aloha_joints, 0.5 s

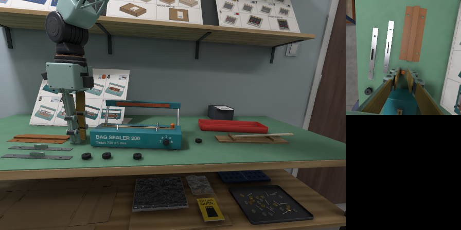R joints 32 49 83 0 48 -25, 793 -477 25, 0 0 -100, -13 -99 0, 26. Torso joints 25. Base. Camera 540 101 237, -14 -96 -23, -99 13 4
[0.558, 0.855, 1.452, -0.002, 0.831, -0.428, 0.15, 0.025, 0.000, 0.000, 0.000]

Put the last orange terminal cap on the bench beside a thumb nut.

[0.561, 0.810, 1.453, -0.002, 0.875, -0.431, 0.18, 0.025, 0.000, 0.000, 0.000]
